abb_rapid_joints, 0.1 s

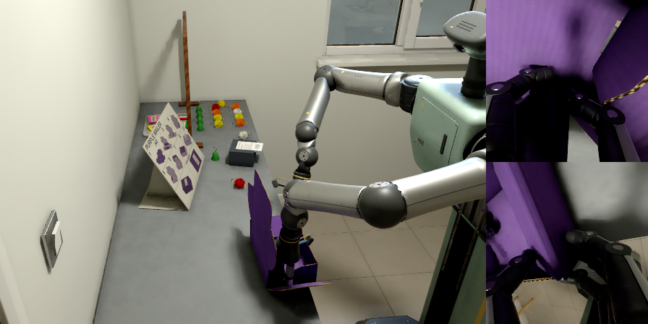R joints 86 54 -113 118 -40 -16 -110, 484 -155 53, 26 35 -90, -22 -88 -41, 44, tips 0 -47 146, 23 8 147, 0 14 146, -23 -7 133. L joints 86 18 -111 84 -63 -6 88, 561 72 20, 11 -3 -99, -36 93 -6, 0, tips 0 -1 141, 23 -23 145, 0 -16 146, -23 -20 146. Torso joints 759. Base. Camera 804 1052 981, -11 -86 -49, -99 12 1
T_ROB_R: MoveAbsJ [85.6,54.2,-113.3,117.9,-40.1,-16.4,-110.1], vmax, fine, tool0;
T_ROB_R: g_MoveTo 43.6;
T_ROB_R: Set_thumb [0.0,-47.1,145.7];
T_ROB_R: Set_index [23.0,8.1,146.6];
T_ROB_R: Set_middle [0.0,14.3,146.4];
T_ROB_R: Set_ring [-23.0,-6.6,133.2];
T_ROB_L: MoveAbsJ [86.1,17.6,-111.4,84.2,-63.2,-6.5,88.1], vmax, fine, tool0;
T_ROB_L: g_MoveTo 0.0;
T_ROB_L: Set_thumb [0.0,-0.8,140.8];
T_ROB_L: Set_index [23.0,-23.4,145.1];
T_ROB_L: Set_middle [0.0,-15.8,146.0];
T_ROB_L: Set_ring [-23.0,-19.6,146.3];
Set_torso [758.5];
Set_base [0.0,0.0,0.0];

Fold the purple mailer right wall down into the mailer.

T_ROB_R: MoveAbsJ [87.7,48.1,-113.2,116.1,-47.9,-17.2,-103.7], vmax, fine, tool0;
T_ROB_R: g_MoveTo 45.5;
T_ROB_R: Set_thumb [0.0,-50.1,143.7];
T_ROB_R: Set_index [23.0,8.4,146.4];
T_ROB_R: Set_middle [0.0,15.3,146.4];
T_ROB_R: Set_ring [-23.0,-6.6,136.2];
T_ROB_L: MoveAbsJ [85.1,16.3,-112.6,82.7,-63.4,-6.9,87.6], vmax, fine, tool0;
T_ROB_L: Set_thumb [0.0,-9.3,136.5];
T_ROB_L: Set_index [23.0,-19.6,146.7];
T_ROB_L: Set_middle [0.0,1.5,139.7];
T_ROB_L: Set_ring [-23.0,-19.1,146.4];
Set_torso [757.5];
